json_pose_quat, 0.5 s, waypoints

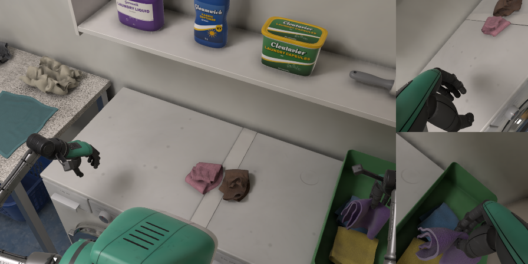R 540 -530 1026, -13 3 -99, 97 -21 -14, 5, tips 11 35 125, 21 54 126, 4 56 126, -13 49 122, -28 49 109. L 450 376 1006, 1 0 -100, -87 50 -1, 38, tips 15 -20 125, 21 -73 125, 4 -73 125, -13 -73 122, -27 -75 110. Base. Camera -271 -184 2066, 67 17 -72, 25 -97 0
{"right": {"position": [0.540, -0.530, 1.026], "rotation": [0.054, -0.777, -0.626, 0.042], "gripper": 0.005, "thumb": [0.011, 0.035, 0.125], "index": [0.021, 0.054, 0.126], "middle": [0.004, 0.056, 0.126], "ring": [-0.013, 0.049, 0.122], "little": [-0.028, 0.049, 0.109]}, "left": {"position": [0.450, 0.376, 1.006], "rotation": [0.003, -0.502, 0.865, -0.004], "gripper": 0.038, "thumb": [0.015, -0.020, 0.125], "index": [0.021, -0.073, 0.125], "middle": [0.004, -0.073, 0.125], "ring": [-0.013, -0.073, 0.122], "little": [-0.027, -0.075, 0.110]}, "base": [0.000, 0.000, 0.000]}

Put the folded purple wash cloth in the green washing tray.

{"right": {"position": [0.618, -0.546, 0.952], "rotation": [0.091, -0.773, -0.624, 0.072], "gripper": 0.001, "thumb": [0.017, 0.054, 0.117], "index": [0.020, 0.045, 0.122], "middle": [0.005, 0.048, 0.123], "ring": [-0.013, 0.048, 0.122]}, "left": {"position": [0.450, 0.377, 1.006], "thumb": [0.015, -0.020, 0.124], "middle": [0.004, -0.074, 0.126], "little": [-0.027, -0.076, 0.110]}}
